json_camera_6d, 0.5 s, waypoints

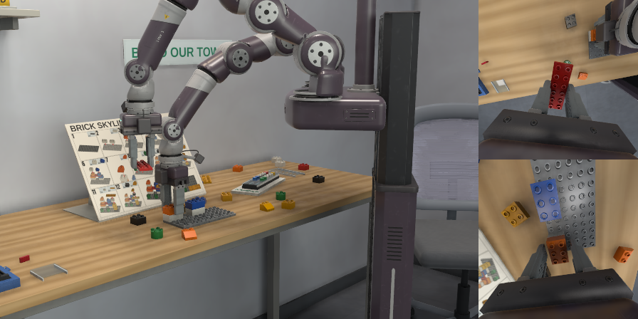R -186 136 1615, 2 98 19, 69 13 -72, 47. L -241 8 1430, 0 98 19, 93 -7 35, 31. Base. Camera 1261, -1 -98 -19
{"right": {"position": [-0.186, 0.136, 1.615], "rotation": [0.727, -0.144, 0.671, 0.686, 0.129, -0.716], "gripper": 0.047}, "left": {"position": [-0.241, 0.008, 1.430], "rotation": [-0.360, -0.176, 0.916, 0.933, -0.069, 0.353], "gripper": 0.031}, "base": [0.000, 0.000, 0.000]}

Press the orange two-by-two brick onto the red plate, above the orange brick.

{"right": {"position": [-0.183, 0.092, 1.615], "rotation": [0.730, -0.131, 0.671, 0.683, 0.136, -0.718], "gripper": 0.047}, "left": {"position": [-0.241, 0.008, 1.430], "rotation": [-0.360, -0.182, 0.915, 0.933, -0.078, 0.351], "gripper": 0.000}, "base": [0.000, 0.000, 0.000]}
